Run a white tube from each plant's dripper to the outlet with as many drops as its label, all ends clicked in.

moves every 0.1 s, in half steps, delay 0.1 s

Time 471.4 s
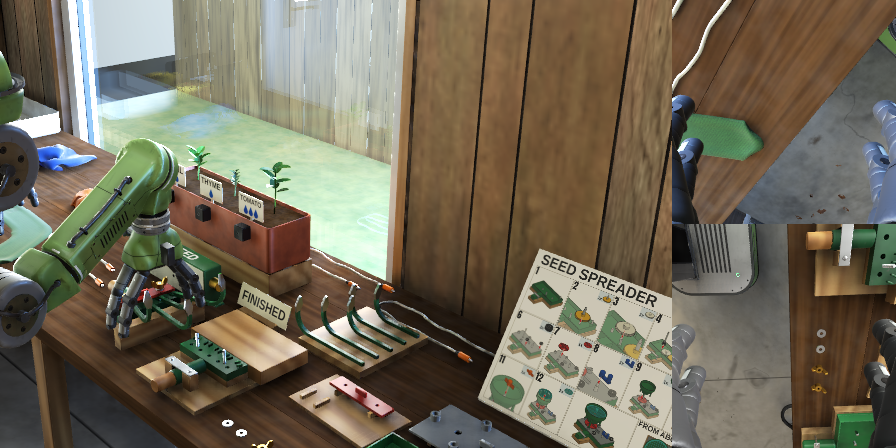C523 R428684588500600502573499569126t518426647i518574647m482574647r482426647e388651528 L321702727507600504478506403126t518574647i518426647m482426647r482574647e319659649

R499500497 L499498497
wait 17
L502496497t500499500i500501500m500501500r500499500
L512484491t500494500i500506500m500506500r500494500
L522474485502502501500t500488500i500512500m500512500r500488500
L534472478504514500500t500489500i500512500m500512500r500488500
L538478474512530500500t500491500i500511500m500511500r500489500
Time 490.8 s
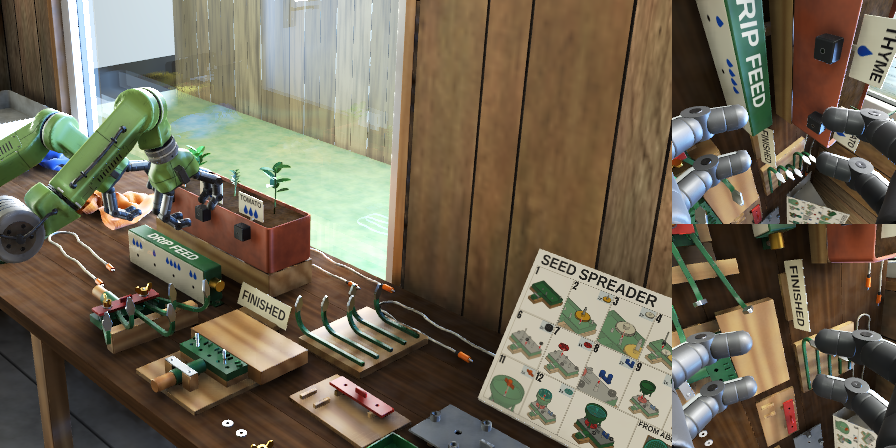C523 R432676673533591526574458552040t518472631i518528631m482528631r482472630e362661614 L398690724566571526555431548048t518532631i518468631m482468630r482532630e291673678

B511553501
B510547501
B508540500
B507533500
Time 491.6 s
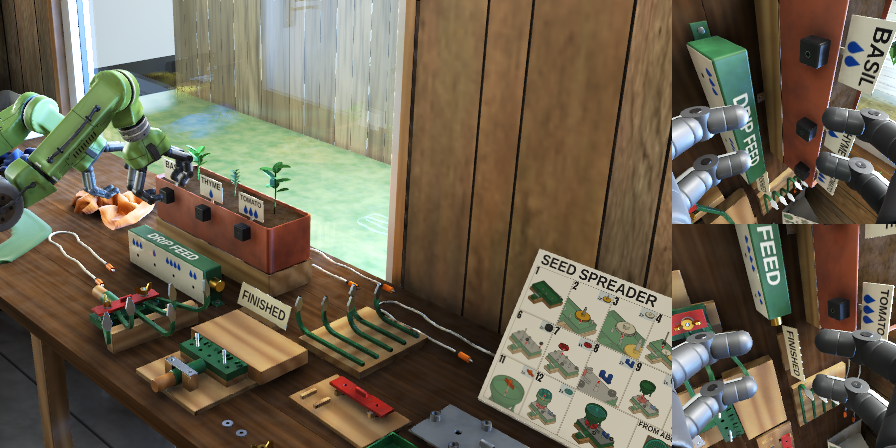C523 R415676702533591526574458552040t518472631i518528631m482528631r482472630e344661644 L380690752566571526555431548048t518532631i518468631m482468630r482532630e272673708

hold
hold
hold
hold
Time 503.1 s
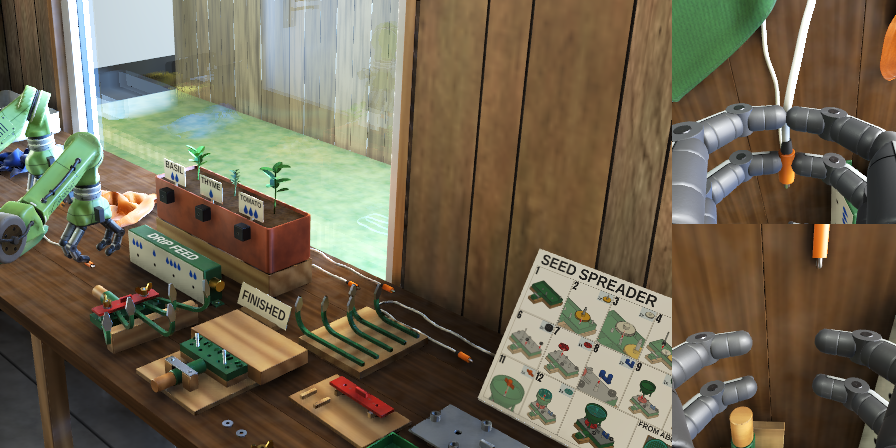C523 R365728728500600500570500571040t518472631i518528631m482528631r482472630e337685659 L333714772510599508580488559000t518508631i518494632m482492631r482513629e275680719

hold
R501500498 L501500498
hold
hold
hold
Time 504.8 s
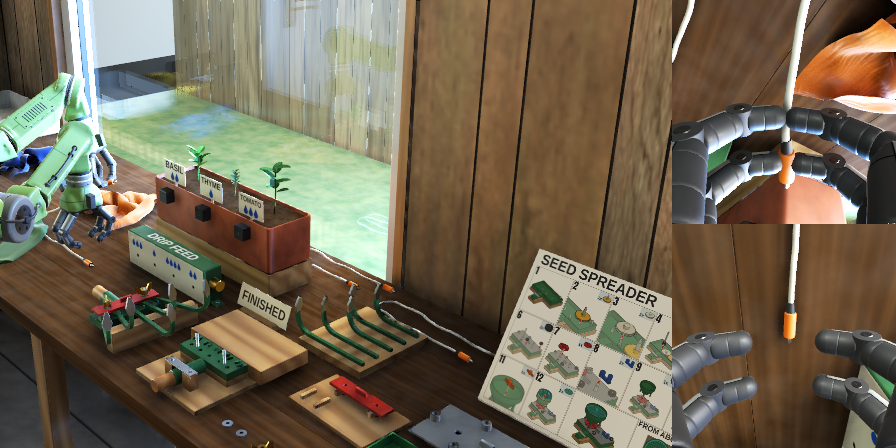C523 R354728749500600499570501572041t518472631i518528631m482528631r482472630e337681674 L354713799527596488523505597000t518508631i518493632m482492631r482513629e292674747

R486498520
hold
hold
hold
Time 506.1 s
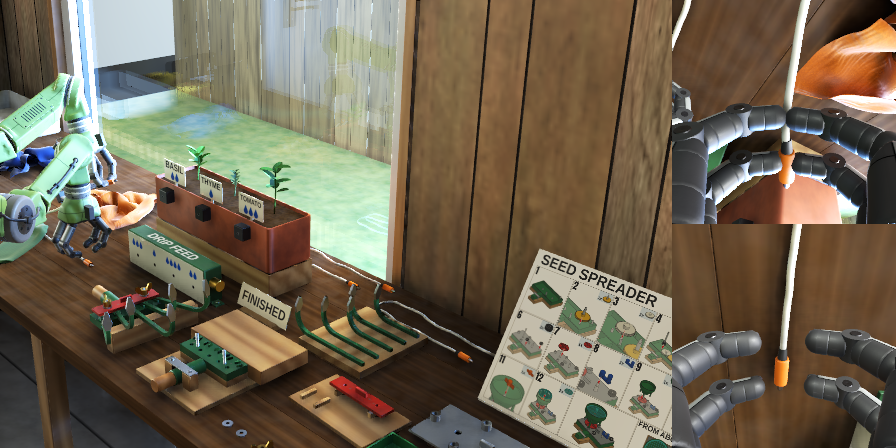C523 R351739754499600500567501574027t518478631i518521631m482521631r482479630e336684678 L355713799528595489522505597000t518508631i518493632m482492631r482513629e292675747

R499520497t500504498i500493497m500493497r500507497
R499512497t500501500i500499500m500499500r500500501
R499504497t500502498i500495498m500495498r500505498
Rt500500501i500503502m500503502r500497502
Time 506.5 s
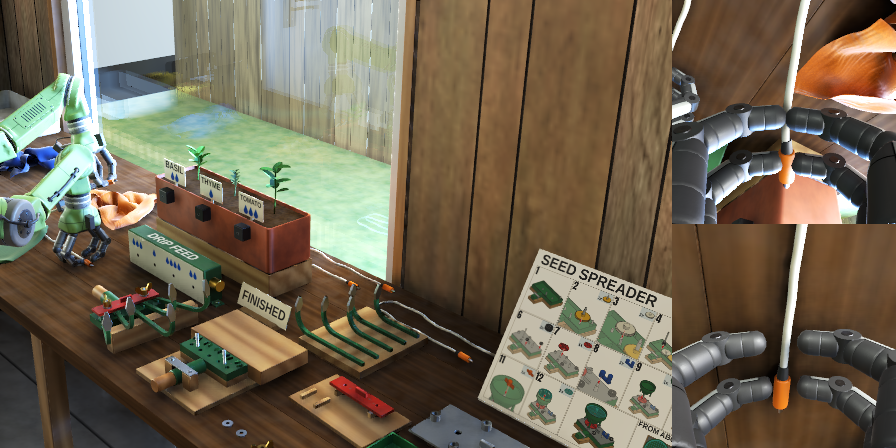C523 R351744754499600500567500574020t518481630i518517629m482517629r482483629e336685678 L354713799528595489522505597000t518508631i518493632m482492631r482513629e292675747

Rt500500501i500503501m500503501
Rt500504501i500497501m500497501r500503501
Rt500505500
R501500498t500506500r500505500
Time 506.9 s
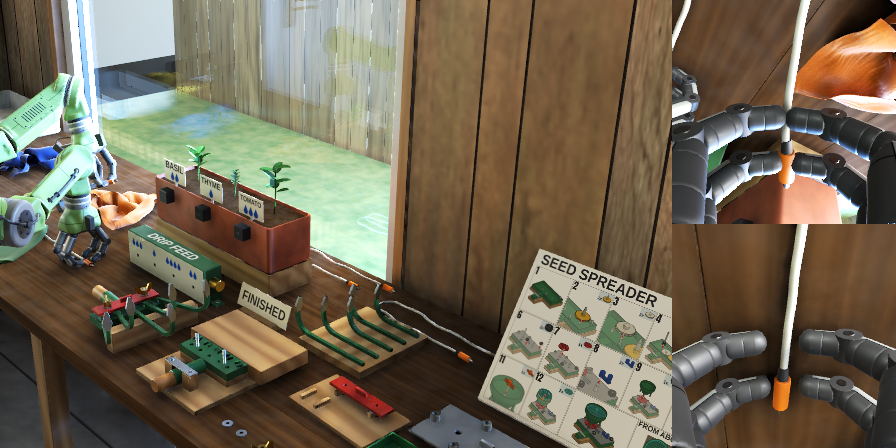C523 R351744754499600500567500574020t518482631i518518630m482518630r482482631e336686678 L355713799528595489522505597000t518508631i518493632m482492631r482513629e292675747

Rt500504500i500495500m500495500r500505500
Rt500503500i500495500m500495500r500505500
Rt500503500i500495500m500501500r500499500
Rt500503500i500495500m500501500r500499500
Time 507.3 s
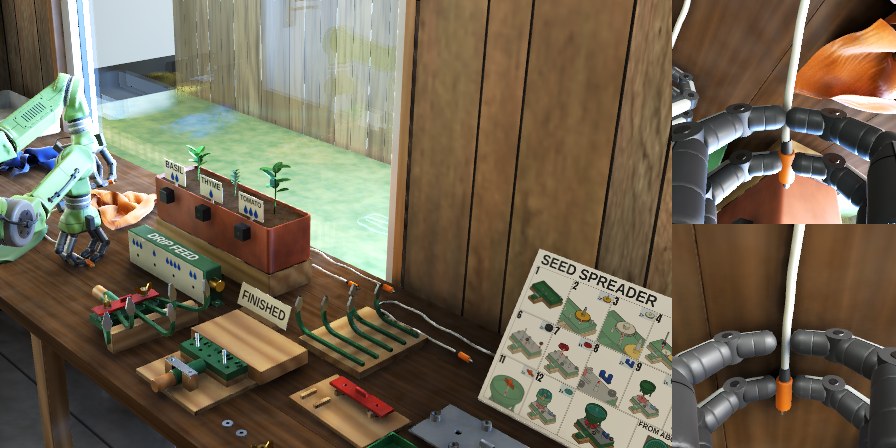C523 R351744754499600500567500574007t518488631i518511631m482512631r482487631e336685678 L354713799528595489522505597000t518508631i518493632m482492631r482513629e292675747

Rt500504500i500495500
Rt500504500i500495500
Rt500505500i500494500
Rt500504496i500492495m500493496r500507496
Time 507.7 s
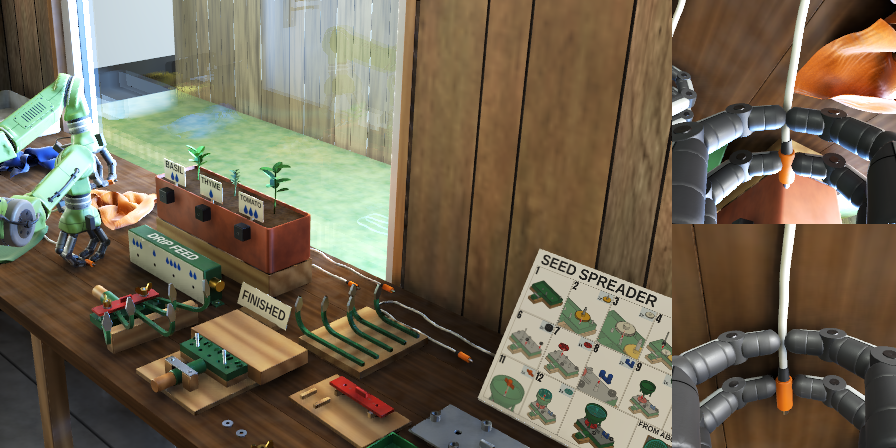C523 R351744754499600500567500574002t518491632i518509632m482513631r482486631e336685678 L355713799528595489522505597000t518508631i518493632m482492631r482513629e292675747

Rt500514489i500479483m500479486r500521486
Rt500521481i500469470m500469475r500531475
Rt500523480i500467468m500469473r500532473
Ri500467469m500470474
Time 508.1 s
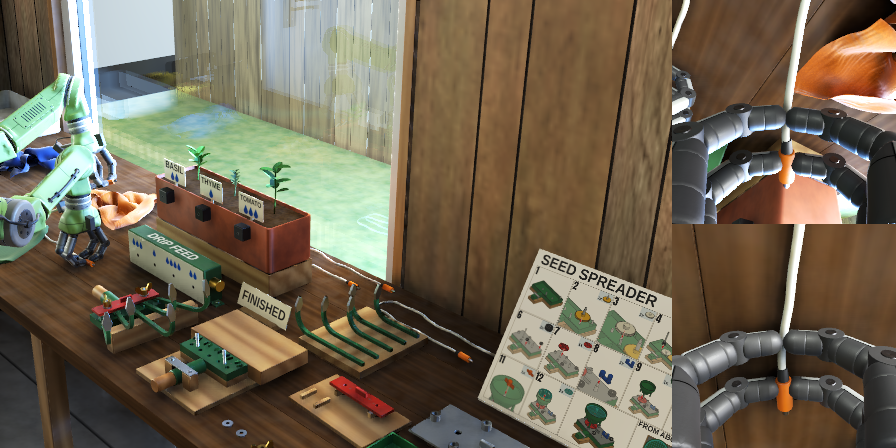C523 R351745754499600500567500574000t518492630i518508631m482510629r482489629e336686678 L354713799528595489522505597000t518508631i518493632m482492631r482513629e292675747

Rt500521482i500467470m500470475r500531475
hold
hold
hold
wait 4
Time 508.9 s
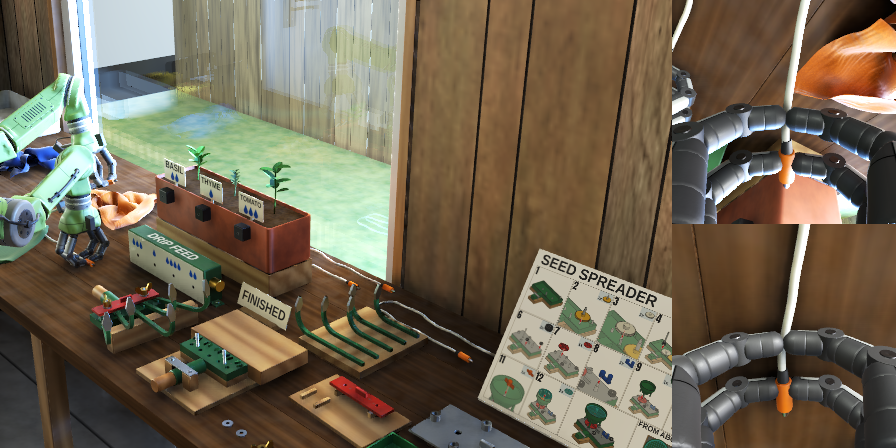C523 R351745754499600500567500574000t518493629i518507630m482510628r482489629e336686678 L355713799528595489522505597000t518508631i518493632m482492631r482513629e292675747

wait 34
Lr500469474
hold
hold
hold
hold
hold
hold
hold
hold
hold
hold
hold
hold
hold
hold
hold
hold
hold
hold
R500496496
R500486496
R500470496
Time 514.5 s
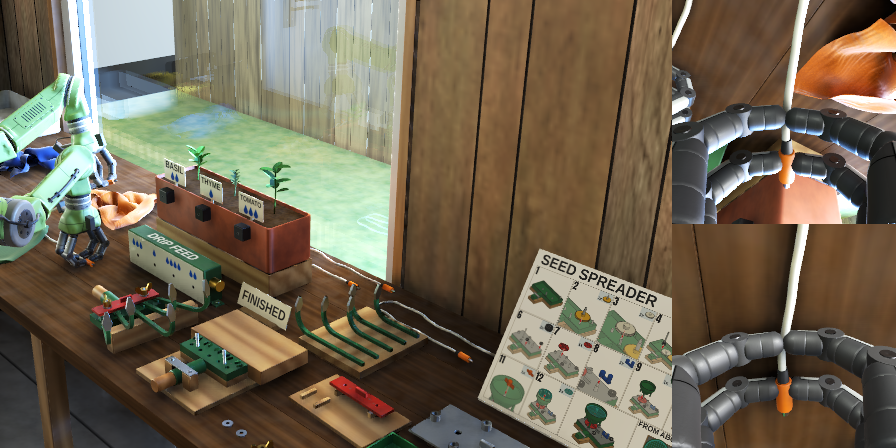C523 R351745754499600500567500574000t518493629i518507630m482510628r482489629e336686678 L355713799528595489522505597000t518508630i518493632m482492631r482513629e292675747

R503450495504494498500
R505432491509488496500
R504424489519482495500
R504422489528476491500e494502455 L500496496e502500501
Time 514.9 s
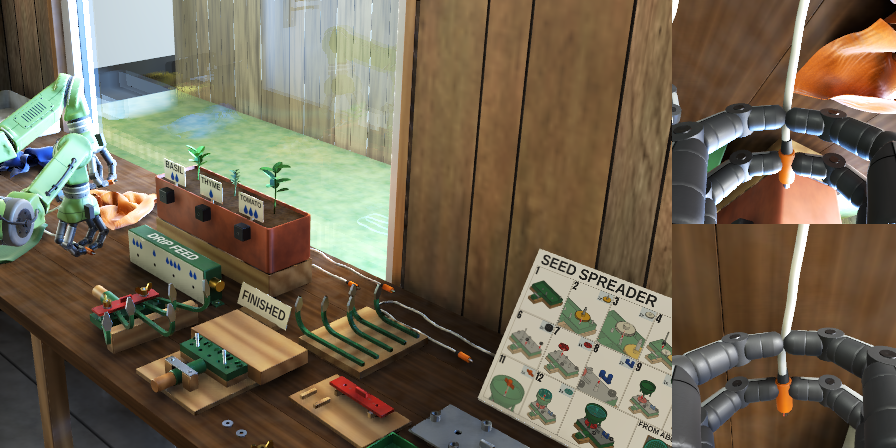C523 R352735753501600504564497577000t518493629i518507630m482510628r482489629e335684676 L355713799528595489522505597000t518508630i518493632m482492631r482513629e292675747

R506424490532474489500e496502472 L501488491501498503500e504494500
R508426493531474486500e494508455 L501480487500494504500e504496500
R516428493532474481500 L500476477499490506500
R524426491530472480500 L501474466499488506500
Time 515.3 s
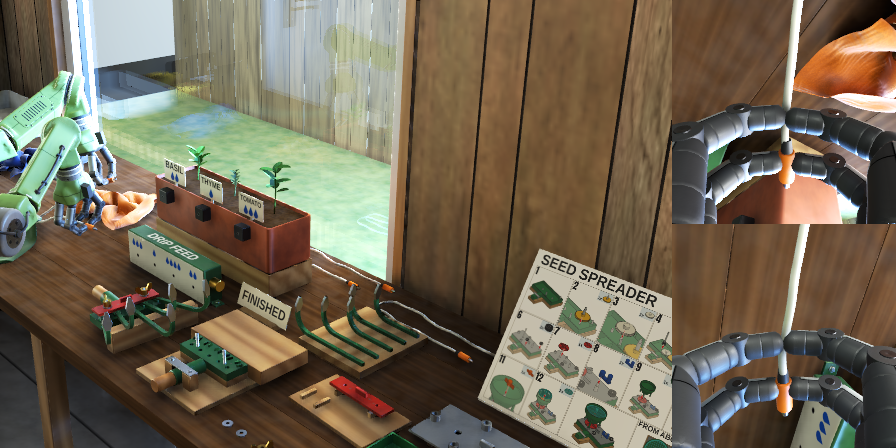C523 R353721753505597523550478584000t518493629i518507630m482510628r482489629e334686666 L355712798527596489521505598000t518508630i518493632m482492631r482513629e292674747

R539424485526470476500 L501478450499486509500
R555424477519468472500 L502482437499484509500
R570436464508468470500 L502486429498480511500
R582454451497470470500 L502492425498480511500
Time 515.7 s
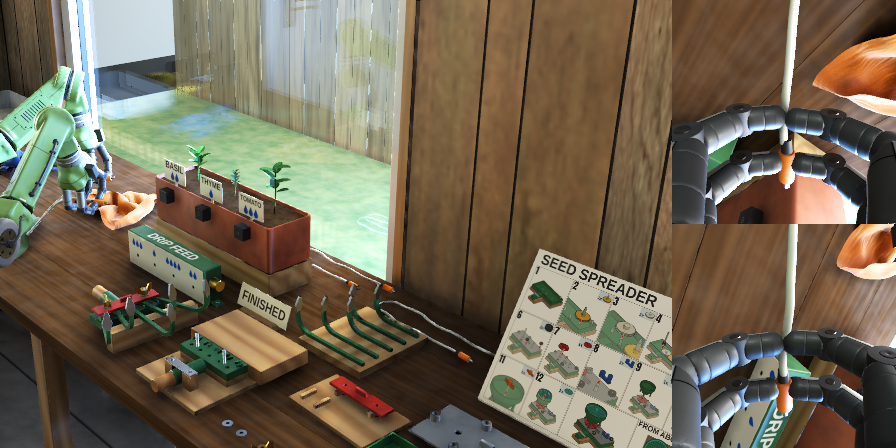C523 R360705751513589544526454585000t518493629i518507630m482510628r482489629e334687658 L355708790523597491511507599000t518508630i518493632m482492631r482513629e292675741

R584474440485470475500 L502500425498480511500
R583488433476470477500 L502508425498478511500
R580494426472470481500 L504520430498478511500
R577500420469470486500 L502532437498480511500
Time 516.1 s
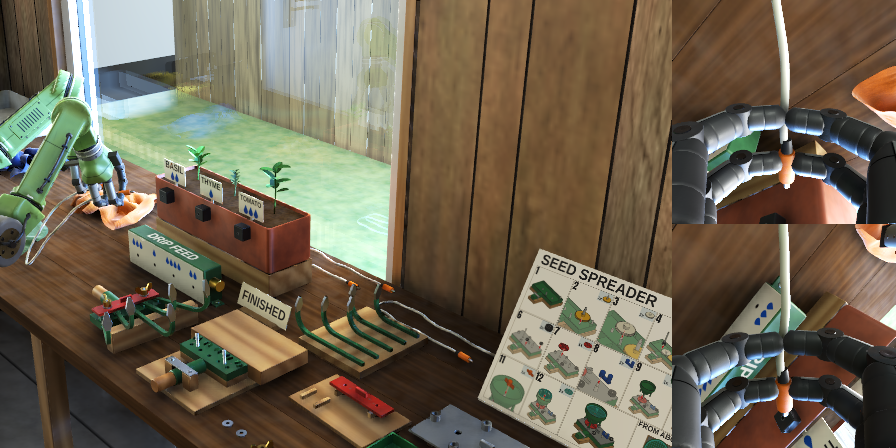C523 R379696739520588543494458590000t518493629i518507630m482510628r482489629e338684655 L355707773516598494493507599000t518508630i518493632m482492631r482513629e291677731

R572504417466470491500 L500546444500480512500
R564512415465468496500 L500556456501478510500
R559526414467466501500 L500564468501478510500
R553544417466466506500 L501568475499480509500
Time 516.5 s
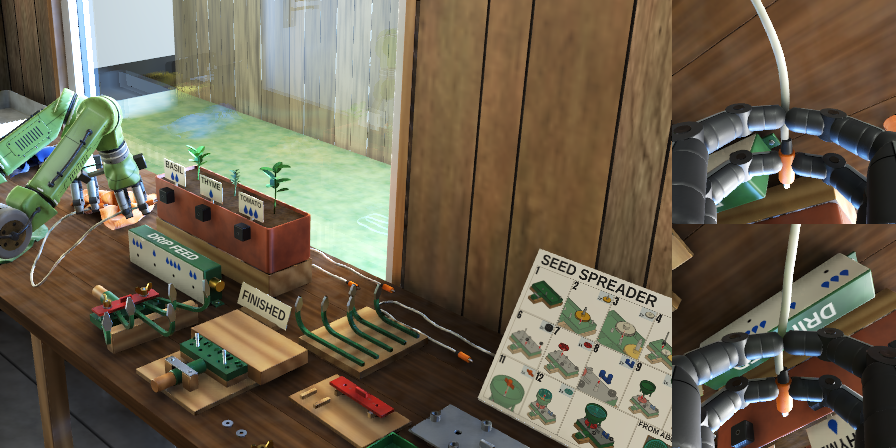C523 R394697721518595526470480593000t518493629i518507630m482510628r482489629e342677652 L355716762509600496477506597000t518508630i518493632m482492631r482513629e290683724

R543564430469464510500e520472493 L501568482502480508500
R535580444471462513500 L499566490502480508500
R525594461475462515500 L498558492503482506500
R518600478479464516500 L498550496501486505500
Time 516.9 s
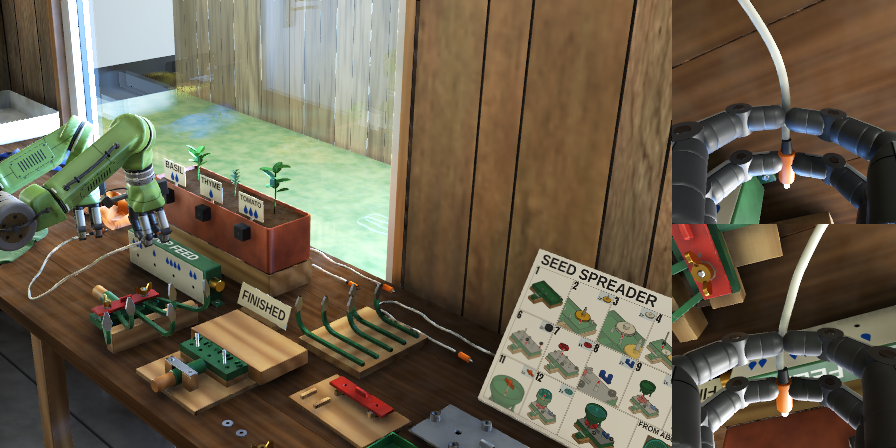C523 R404710706507599508447497585000t518493629i518507630m482510628r482489629e346673650 L355731758503600498462503593000t518508630i518493632m482492631r482513629e290690722

R510594487488476509500 L499538497502490504500
R504582493 L499528497501492503500
R500560496 L498520496
R500540496 L497514498
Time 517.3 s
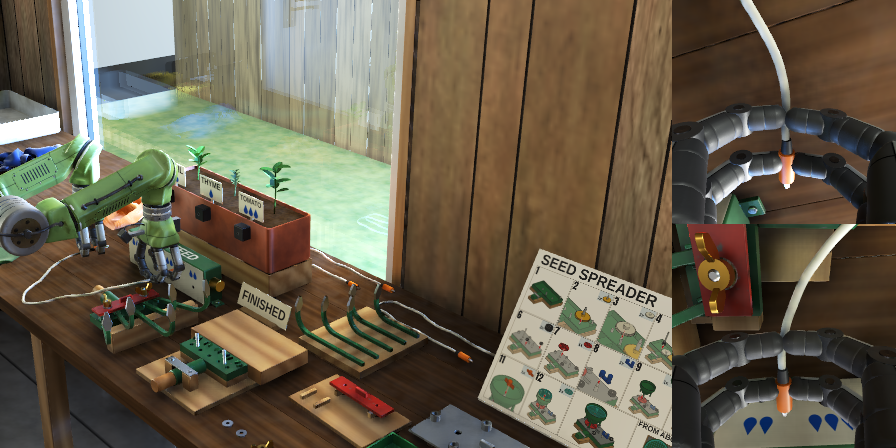C523 R407730702498600498433500574000t518493629i518507630m482510628r482489629e350677652 L356740757499600499454500589000t518508630i518493632m482492631r482513629e290693721

R499520497 L497508498501500498500
hold
hold
hold
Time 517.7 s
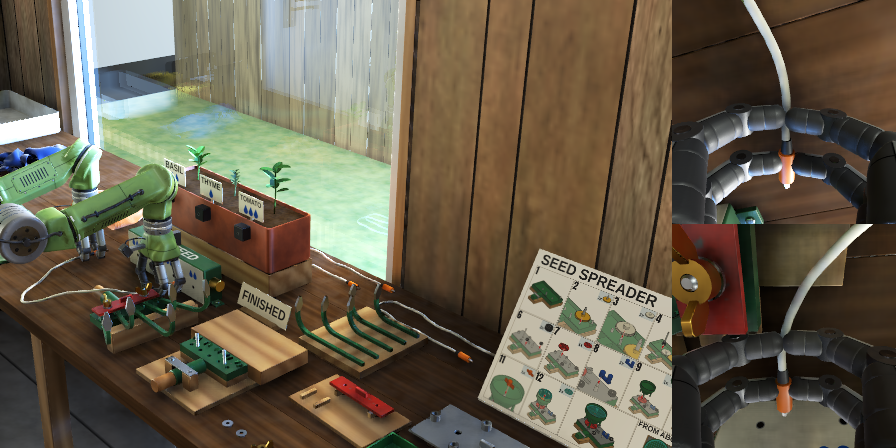C523 R407736702498600499433500574000t518493629i518507630m482510628r482489629e350680652 L355742757500600500454500589000t518508630i518493632m482492631r482513629e289694720

hold
hold
R496498500 L497498501
hold
hold
hold
hold
hold
hold
R498498499
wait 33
R511500493e508508502 Le507512504
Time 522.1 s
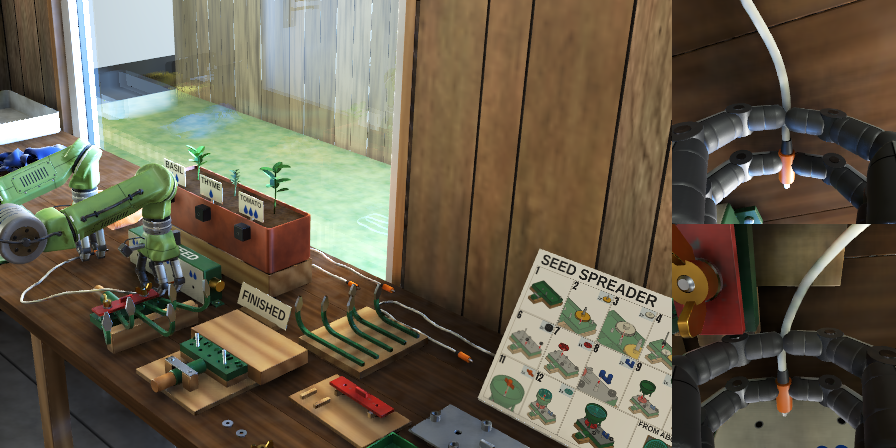C523 R407736702499600499433500574000t518493629i518507630m482510628r482489629e350680652 L355742757500600500454500589000t518508630i518493632m482492631r482513629e289694720

R524500486
R529504487
R526504492501500498500
R518506497
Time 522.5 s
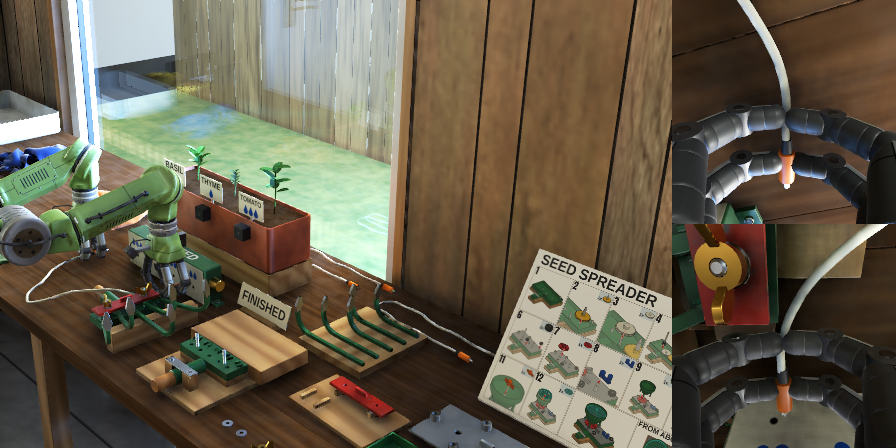C523 R411736700499600499433500574000t518493629i518507630m482510628r482489629e352681652 L355742757500600500454500589000t518508630i518493632m482492631r482513629e289696721

R512502503
R509502505
R507500508
R508498510
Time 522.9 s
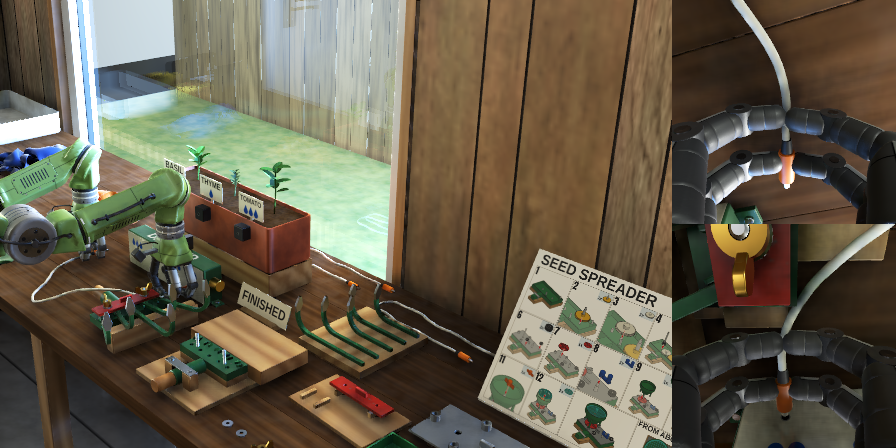C523 R414738700499600499433500574000t518493629i518507630m482510628r482489629e354681653 L355742757500600500454500589000t518508630i518493632m482492631r482513629e289696721

R508498510
R510496511
R510496511
R514494513
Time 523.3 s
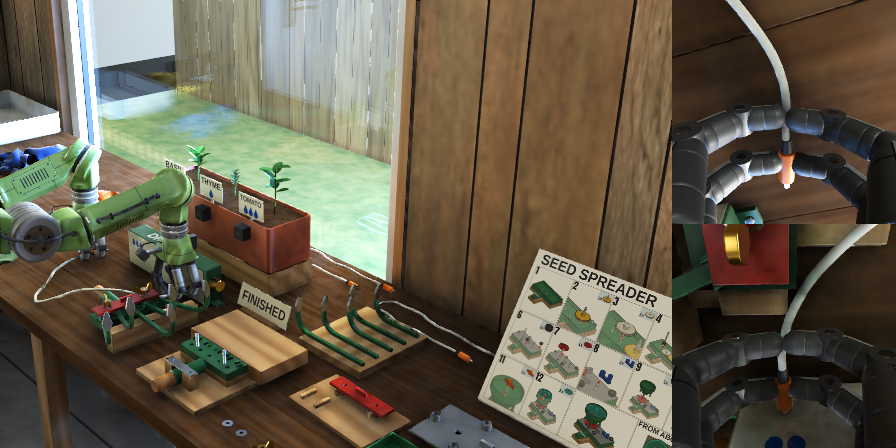C523 R416738702498600499433500574000t518493629i518507630m482510629r482489629e356680655 L355742757500600500454500589000t518508630i518493632m482492631r482513629e289696721

R515494514
R515494514
R510494511501500498500
hold
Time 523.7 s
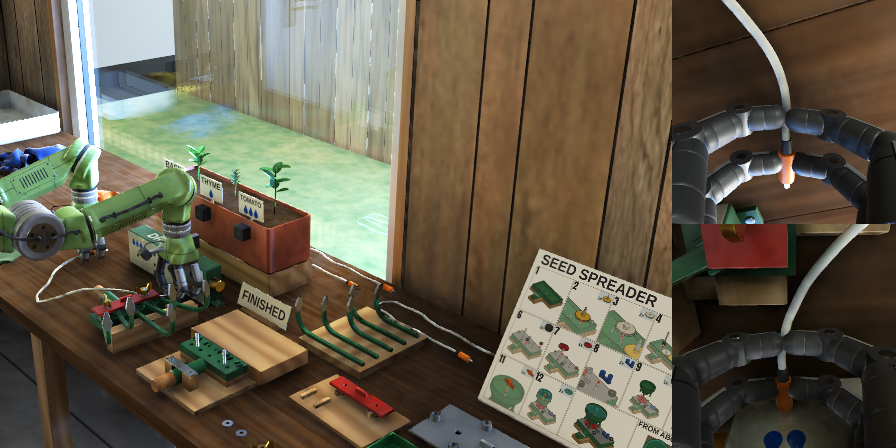C523 R417738703498600499433500575000t518493629i518507630m482510629r482489629e358680656 L355742757500600500454500589000t518508630i518493632m482492631r482513629e290695721

hold
hold
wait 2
R504494505
R500494500
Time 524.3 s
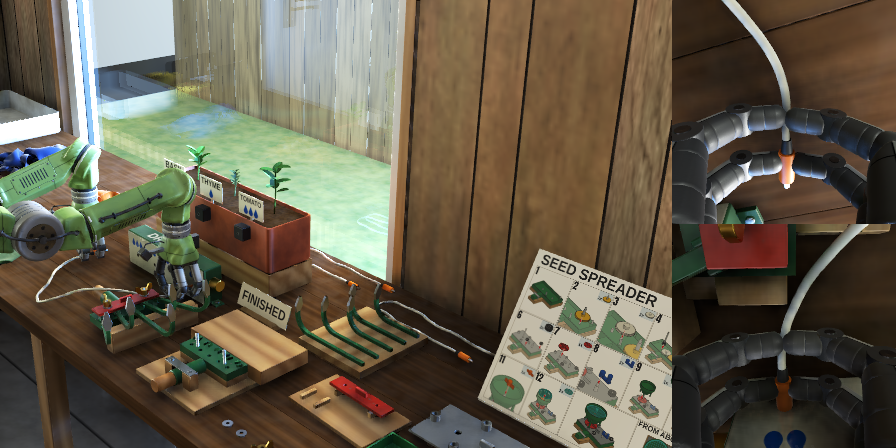C523 R417738703499600499433500575000t518493629i518507630m482510629r482489629e357680656 L355742757500600500454500589000t518508630i518493632m482492631r482513629e290695721

R497494498
R494494494
R493494496
R493494496m500470474
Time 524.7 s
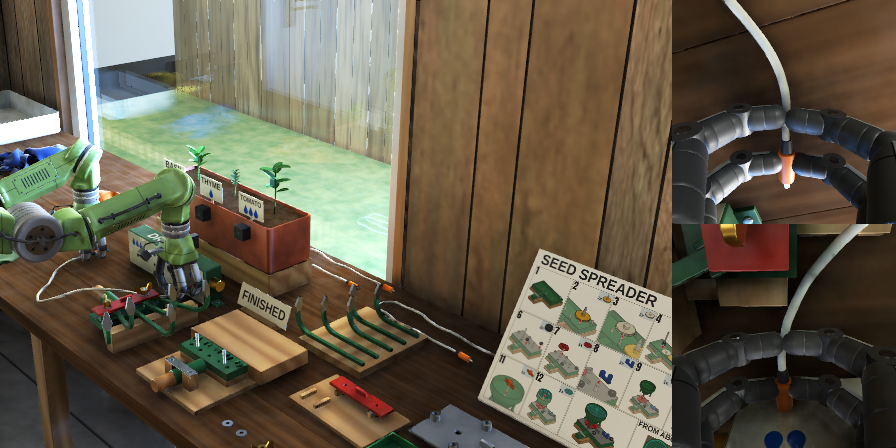C523 R417738703499600499433500574000t518493629i518507630m482510629r482489629e356680655 L356742758499600500454500589000t518508630i518493632m482492631r482513629e290696721

Rr500531474
hold
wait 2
R497496498
hold
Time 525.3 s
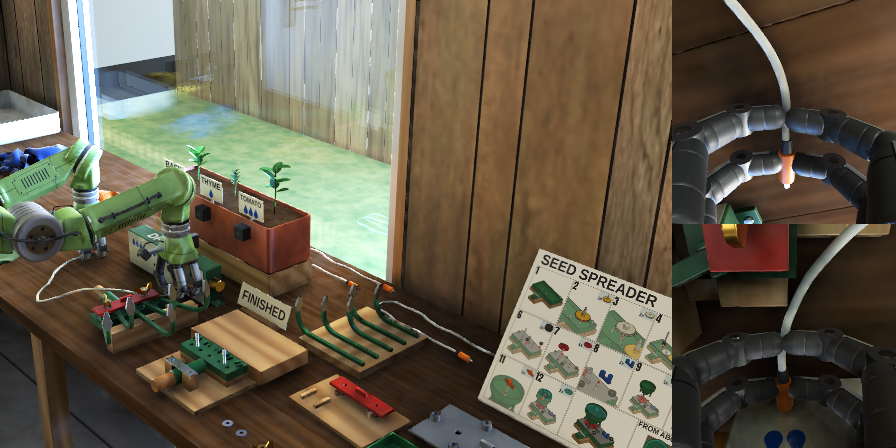C523 R417738703499600499433500574000t518493629i518507630m482510629r482489629e356680655 L355742758500600500454500589000t518508630i518493632m482492631r482513629e289696720

hold
hold
R494496494 L498502499
Rt501515487i500475478m500476481r500525481 L497504498t501482485i500528474m500528476r500474480
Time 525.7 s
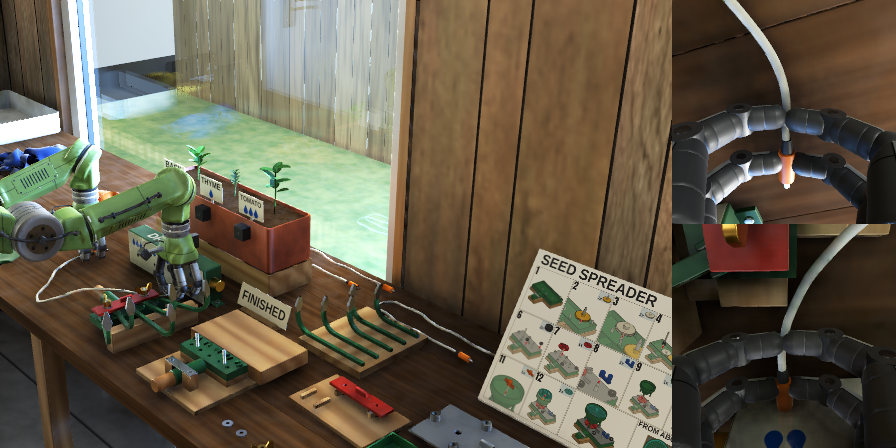C523 R417738703499600499433500574000t518493629i518507630m482510629r482489629e356680655 L355742757500600500454500589000t518508630i518493632m482492631r482513629e289696720

R492496493t501498498i500496494m500495495r500506495 L497504498t501495494i500511489m500511491r500487492
Rt500483502i500517500m500515501r500487501 L498504496t501507499i500493497m500494499r500501500
Rt500479502i500522501m500519502r500482502 L498504496t500509500i500489498m500490500r500504501
Rt500479502i500525502m500521502r500480502 L497504498t500510502i500487500m500490500r500505501
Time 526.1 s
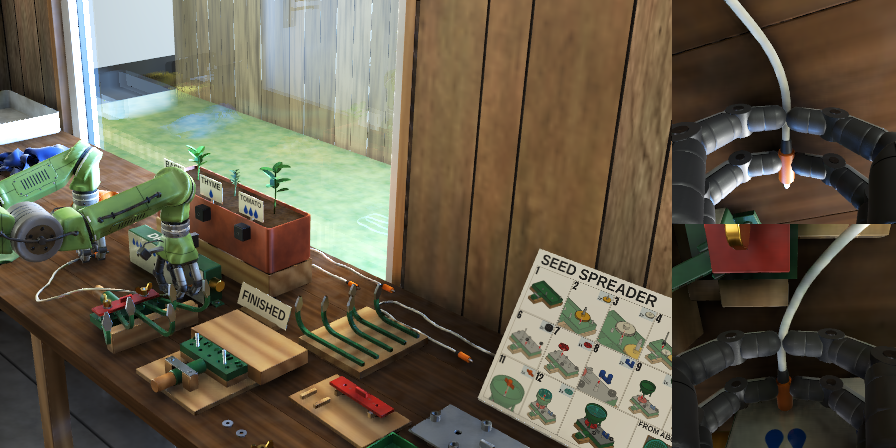C523 R417738702499600499433500574005t519488629i518509628m482512629r482487628e356680655 L355744757499600500454500589000t519509629i518493630m482491630r482513630e289696720

Rt500491500i500513501m500511501r500489501 Lt500505502i500489501m500493501
Rt500499500i500504500m500503500r500497500 L499502502m500498501
Rt500502500i500499500 Lt500499500r500500501
Ri500498500 Lt500494500i500500501m500503500r500497500
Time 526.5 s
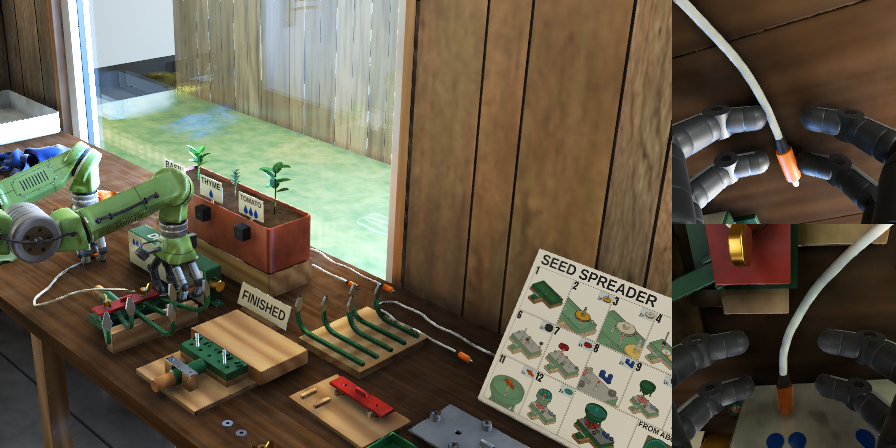C523 R416738702499600499433500575045t519470631i518530630m482530631r482470631e356680654 L355744757500600500454500589021t518518631i518481630m482482630r482518630e289696720

Rm500499500r500501500 Lt500494500i500504501m500505500r500495500
R498496499 L497500498m500505500r500495500
Lt500497500i500505500m500505500r500501500
Lt500498500i500506500m500505500r500502500
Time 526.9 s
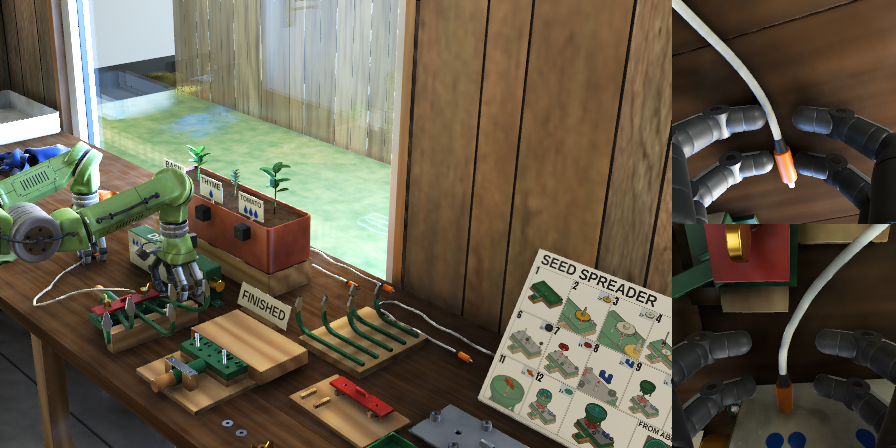C523 R416738702499600499433500574041t519471631i518529630m482529631r482471631e356680655 L355744757500600500454500589015t519512631i518481631m482486631r482515631e289696720

Lt500498500m500505500
Lt500497500i500505500m500505500
Lt500497500i500506500m500501500
Lt500496500m500499500
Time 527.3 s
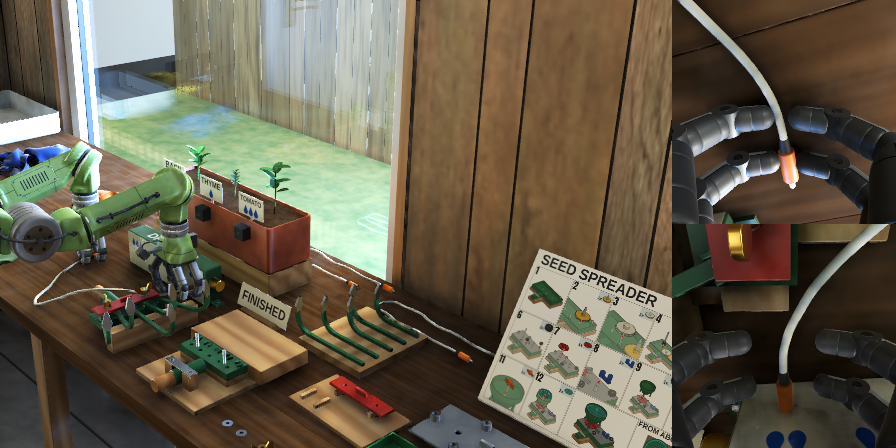C523 R416737702499600499433500574041t519471631i518529630m482529631r482471631e356680655 L355744757500600500454500589008t519510631i518486631m482490631r482517631e289696720

Lt500496500i500506500
Li500506500
Lt500496499i500502499
Lt500495496i500509494m500508495r500492496
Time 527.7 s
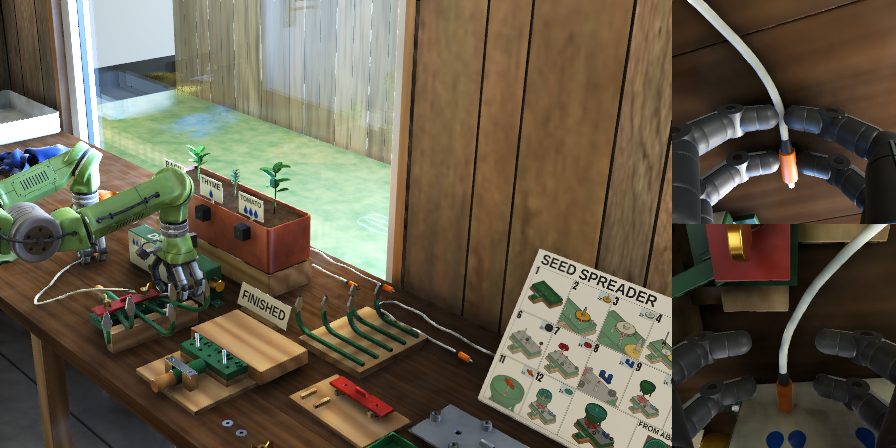C523 R416737702499600499433500574041t519471631i518529630m482529631r482471631e356680655 L355744757500600500454500589002t518507632i518489632m482489631r482517631e289696720

Lt500486488i500522483m500522485r500478486
Lt500479481i500532471m500530473r500469475
Lt500478480i500534469m500531472r500468474
R498496499 Lt500479482i500532471r500470476
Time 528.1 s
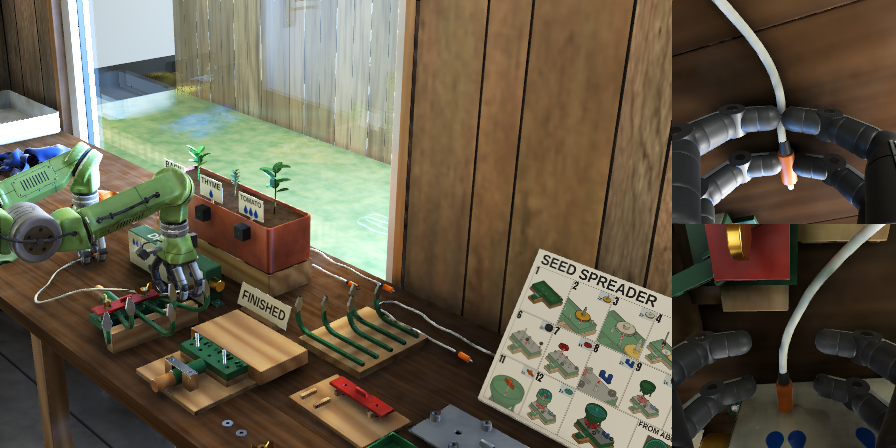C523 R416738702499600499433500574041t519471631i518529630m482529631r482471631e356680655 L355745757499600500454500589000t518505630i518490630m482492629r482513628e289696720

R498486499
R498474499 Lr500471477
R498456499
R498440499
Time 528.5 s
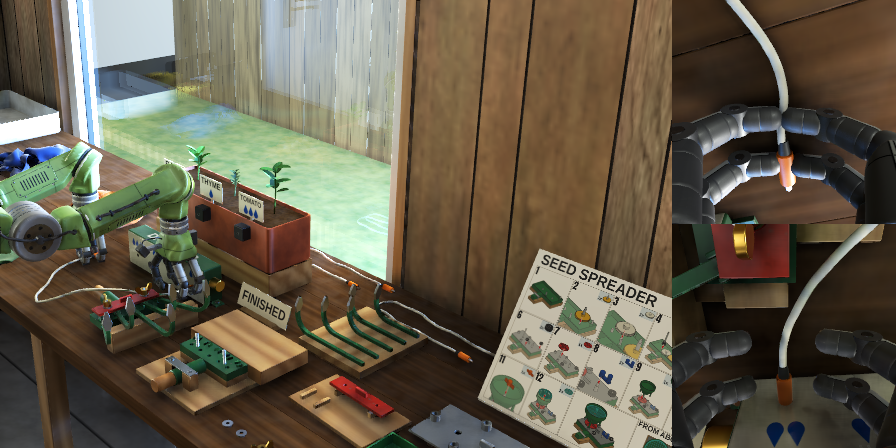C523 R416735702499600500433500575041t519471631i518529630m482529631r482471631e356679655 L355745757500600500454500589000t518505629i518491630m482491629r482512628e289696720

R498424499502500497500 L498488499
R498414499506500494500 L498474499
R498416499512500484500 L498454499500498500500
R498426496517500475500 L503438499500496500500
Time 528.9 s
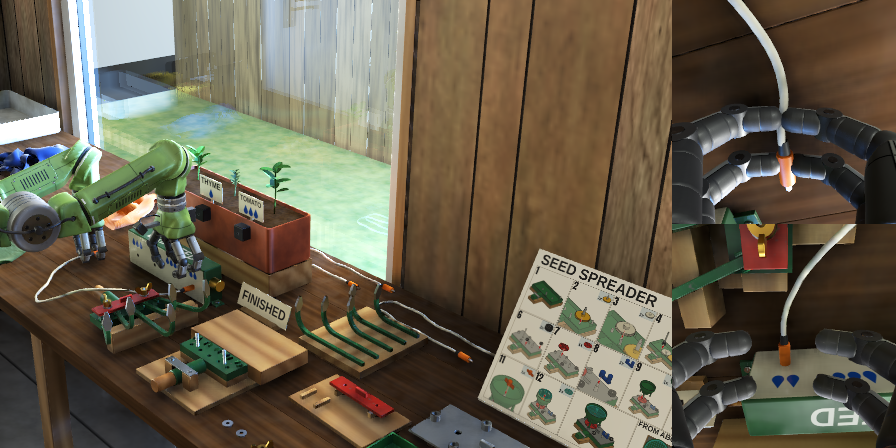C523 R416723702501600501433500574041t519471631i518529630m482529631r482471631e356674654 L355743757500600500454500589000t518505629i518491630m482491629r482512628e289696720

R498432496519500472500 L515422497500490500500
R501432498519500472500 L529414494500482500500
R504434500520500470500 L549416492500478500500
R511436502522500471500 L565424492500478500500
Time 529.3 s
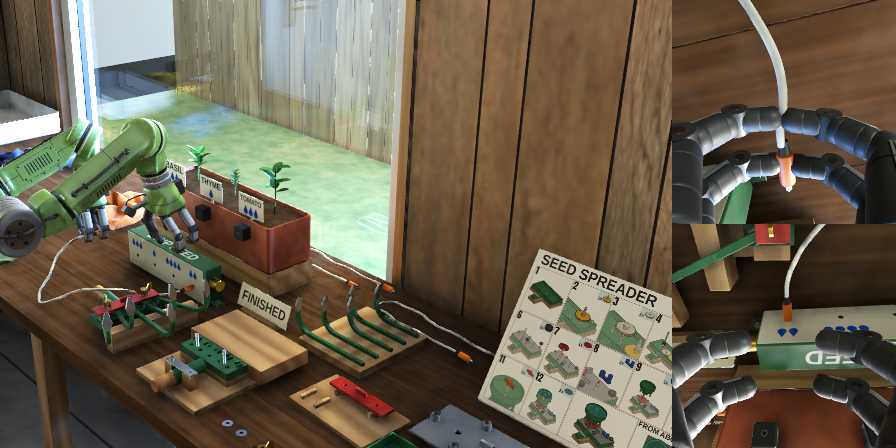C523 R417705702521597515434503575041t519471631i518529630m482529631r482471631e348676649 L358727757500600500447500585000t518505629i518491630m482491629r482512628e294689722

R519438504522500471500 L574430492500478500500
R526442506520500470500e488510488 L576436496500480500500
R534450509519500472500 L570456506500486500500
R542456508521500473500 L560474516501490498500
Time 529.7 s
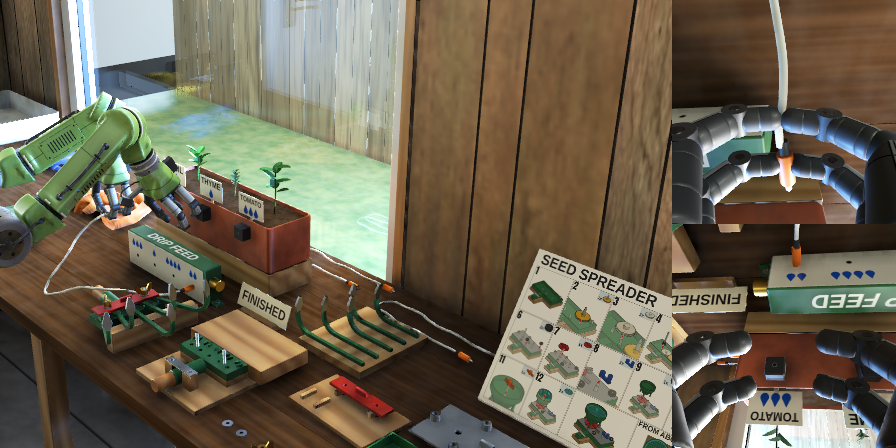C523 R422692703541586528435507575041t519471631i518529630m482529631r482471631e344679645 L374713755499600500434500575000t518505629i518491630m482491629r482512628e308677726

R544472507521500473500 L543490521
R541484505517500475500 L527498521
R532494505514500480500 L511502513
R521496503509500484500 Li500532471e496462500
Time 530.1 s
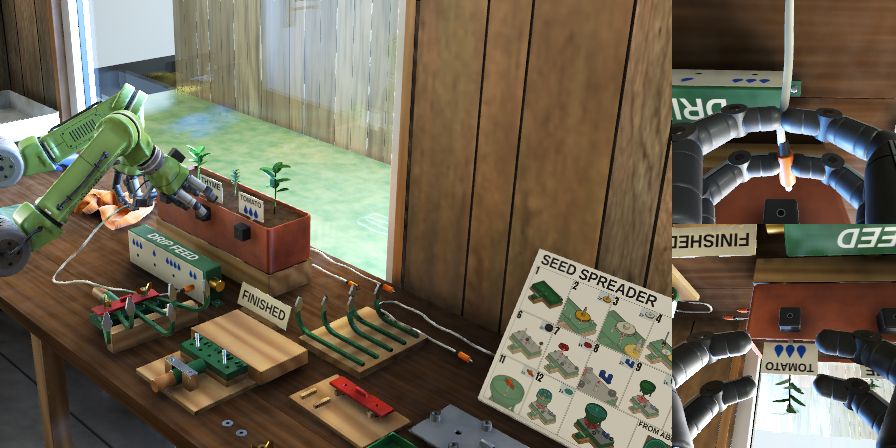C523 R431685705555574538436508576041t519471631i518529630m482529631r482471631e344683644 L384710758499600500431499572000t518505629i518491630m482491629r482512628e317672729

R511498502505500491500 L496498500
hold
hold
hold
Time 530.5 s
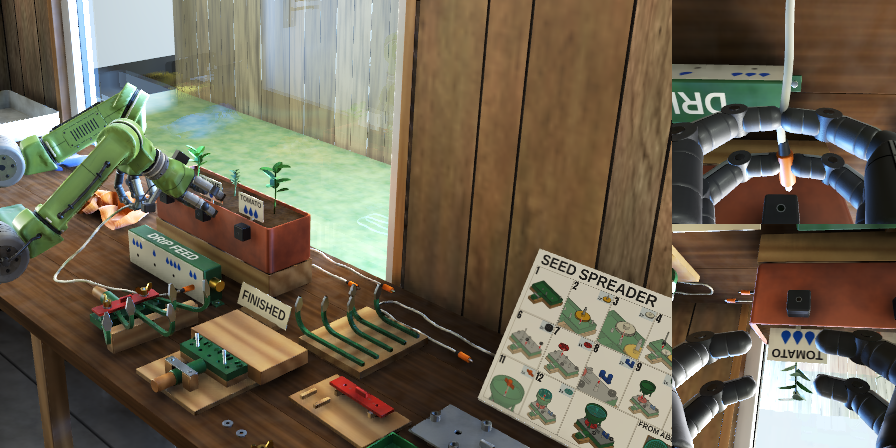C523 R435685706561567542437509577041t519471631i518529630m482529631r482471631e344686643 L385710760500600500431500572000t518505629i518491630m482491629r482512628e318672730

hold
hold
R495498501 L496498500
hold
hold
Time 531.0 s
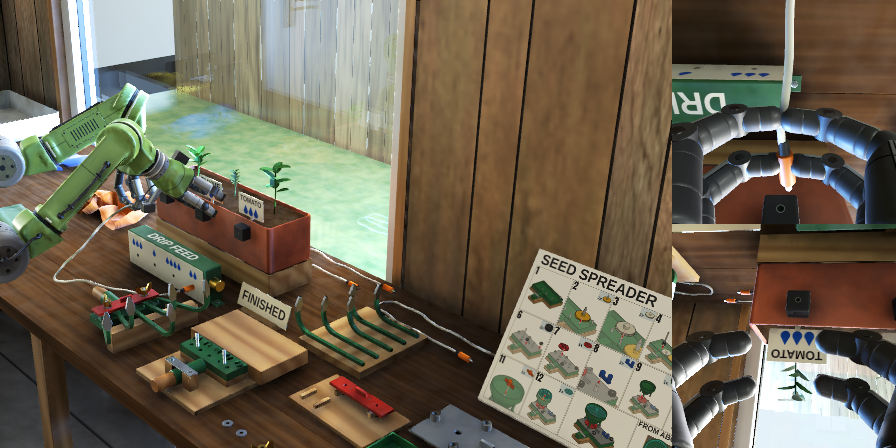C523 R435685706561567542437509577041t519471631i518529630m482529631r482471631e344686643 L385710760500600500431500572000t518505629i518491630m482491629r482512628e318672730

hold
Le495460497
hold
hold
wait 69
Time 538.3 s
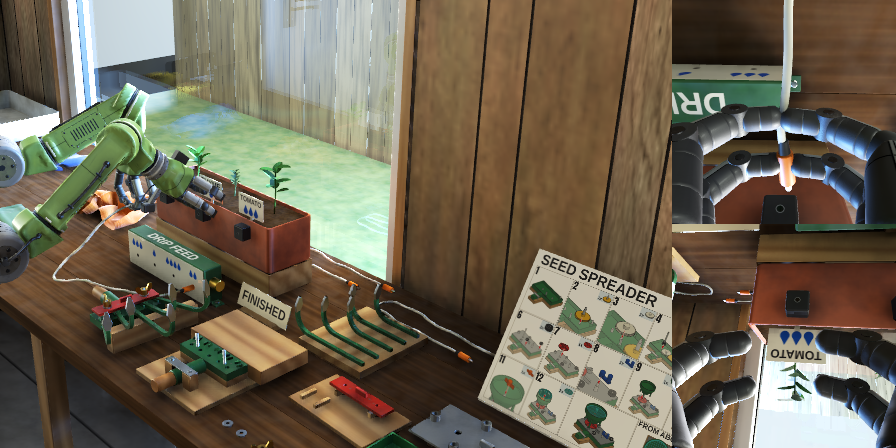C523 R435685706561567542437509577041t519471631i518529630m482529631r482471631e344686643 L385710760500600500431500572000t518505629i518491630m482491629r482512628e318672730

hold
hold
Li500532470
hold
hold
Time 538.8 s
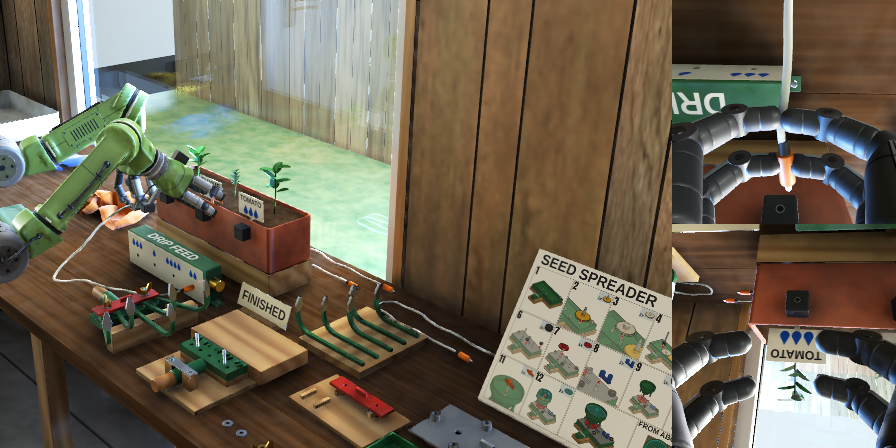C523 R435685706561567542437509577041t519471631i518529630m482529631r482471631e344686643 L385710760500600500431500572000t518505629i518491631m482491629r482512628e318672730

hold
hold
L507500508499510502500
L516502516496518502500
